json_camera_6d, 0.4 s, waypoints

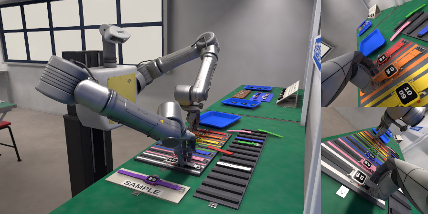R 89 202 941, 10 97 22, 51 -24 83, 19, tips 16 32 134, 26 66 135, 7 67 136, -11 47 60. L 161 109 1262, -5 95 31, -50 25 -83, 22, tips 15 -31 134, 26 -70 136, 8 -69 136, -11 -46 60. Base. Camera 444, -1 -97 -24
{"right": {"position": [0.089, 0.202, 0.941], "rotation": [-0.853, -0.033, 0.521, 0.513, -0.237, 0.825], "gripper": 0.019, "thumb": [0.016, 0.032, 0.134], "index": [0.026, 0.066, 0.135], "middle": [0.007, 0.067, 0.136], "ring": [-0.011, 0.047, 0.060]}, "left": {"position": [0.161, 0.109, 1.262], "rotation": [0.863, 0.196, -0.465, -0.502, 0.247, -0.829], "gripper": 0.022, "thumb": [0.015, -0.031, 0.134], "index": [0.026, -0.070, 0.136], "middle": [0.008, -0.069, 0.136], "ring": [-0.011, -0.046, 0.060]}, "base": [0.000, 0.000, 0.000]}

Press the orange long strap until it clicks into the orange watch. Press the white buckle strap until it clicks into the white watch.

{"right": {"position": [0.087, 0.181, 0.951], "rotation": [-0.853, -0.089, 0.514, 0.512, -0.328, 0.794], "gripper": 0.029, "thumb": [0.015, 0.028, 0.134], "index": [0.026, 0.073, 0.135], "middle": [0.007, 0.073, 0.136], "ring": [-0.011, 0.046, 0.065]}, "left": {"position": [0.183, 0.103, 1.270], "rotation": [0.868, 0.122, -0.481, -0.489, 0.376, -0.787], "gripper": 0.029, "thumb": [0.015, -0.028, 0.134], "index": [0.026, -0.073, 0.136], "middle": [0.007, -0.073, 0.136], "ring": [-0.011, -0.044, 0.071]}, "base": [0.000, 0.000, 0.000]}
